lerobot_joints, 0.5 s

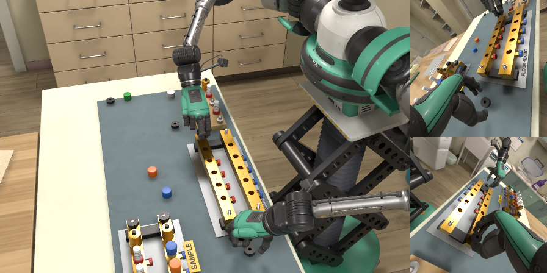R joints 87 59 -98 115 101 -47 -36, 404 -97 81, -1 -1 -100, 11 99 -1, 20, tips 16 29 124, 24 64 125, 7 64 125, -10 43 56, -22 42 51. L joints 54 85 -70 113 100 -38 -35, 423 295 48, 0 0 -100, -63 78 0, 43, tips 15 -18 124, 24 -76 125, 6 -75 125, -10 -40 66, -22 -39 60. Torso joints 262. Base. Camera 746 889 945, -26 -72 -65, -94 34 0
{"right_j1.pos": 87.2, "right_j2.pos": 58.9, "right_j3.pos": -98.0, "right_j4.pos": 115.1, "right_j5.pos": 100.6, "right_j6.pos": -46.6, "right_j7.pos": -36.3, "right_grip.pos": 20, "right_thumb_x.pos": 15.6, "right_thumb_y.pos": 29.1, "right_thumb_z.pos": 124.2, "right_index_x.pos": 24.4, "right_index_y.pos": 63.8, "right_index_z.pos": 125.3, "right_middle_x.pos": 6.6, "right_middle_y.pos": 63.8, "right_middle_z.pos": 124.8, "right_ring_x.pos": -10.0, "right_ring_y.pos": 43.1, "right_ring_z.pos": 55.9, "right_little_x.pos": -21.8, "right_little_y.pos": 41.8, "right_little_z.pos": 50.9, "left_j1.pos": 53.5, "left_j2.pos": 85.4, "left_j3.pos": -69.6, "left_j4.pos": 112.8, "left_j5.pos": 99.9, "left_j6.pos": -38.1, "left_j7.pos": -35.4, "left_grip.pos": 44, "left_thumb_x.pos": 15.2, "left_thumb_y.pos": -18.0, "left_thumb_z.pos": 124.1, "left_index_x.pos": 23.8, "left_index_y.pos": -76.0, "left_index_z.pos": 125.4, "left_middle_x.pos": 6.5, "left_middle_y.pos": -75.4, "left_middle_z.pos": 125.3, "left_ring_x.pos": -9.8, "left_ring_y.pos": -40.0, "left_ring_z.pos": 65.7, "left_little_x.pos": -21.6, "left_little_y.pos": -38.8, "left_little_z.pos": 59.9, "t1.pos": 262.4, "forward.pos": 0.0, "left.pos": 0.0, "turn_left.pos": 0.0}

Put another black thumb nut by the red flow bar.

{"right_j1.pos": 87.2, "right_j2.pos": 58.9, "right_j3.pos": -98.0, "right_j4.pos": 115.2, "right_j5.pos": 100.6, "right_j6.pos": -46.6, "right_j7.pos": -36.3, "right_grip.pos": 5, "right_thumb_x.pos": 17.4, "right_thumb_y.pos": 43.0, "right_thumb_z.pos": 120.2, "right_index_x.pos": 22.9, "right_index_y.pos": 55.7, "right_index_z.pos": 122.8, "right_middle_x.pos": 6.3, "right_middle_y.pos": 57.5, "right_middle_z.pos": 122.5, "right_ring_x.pos": -10.4, "right_ring_y.pos": 42.5, "right_ring_z.pos": 56.2, "right_little_x.pos": -21.4, "right_little_y.pos": 41.7, "right_little_z.pos": 51.2, "left_j1.pos": 51.8, "left_j2.pos": 83.5, "left_j3.pos": -70.7, "left_j4.pos": 111.0, "left_j5.pos": 98.8, "left_j6.pos": -35.9, "left_j7.pos": -36.2, "left_grip.pos": 30, "left_thumb_x.pos": 15.3, "left_thumb_y.pos": -24.8, "left_thumb_z.pos": 124.1, "left_index_x.pos": 23.8, "left_index_y.pos": -69.0, "left_index_z.pos": 125.4, "left_middle_x.pos": 6.5, "left_middle_y.pos": -68.4, "left_middle_z.pos": 125.3, "left_ring_x.pos": -9.8, "left_ring_y.pos": -40.0, "left_ring_z.pos": 66.7, "left_little_x.pos": -21.0, "left_little_y.pos": -39.8, "left_little_z.pos": 59.6, "t1.pos": 262.4, "forward.pos": 0.0, "left.pos": 0.1, "turn_left.pos": 0.0}
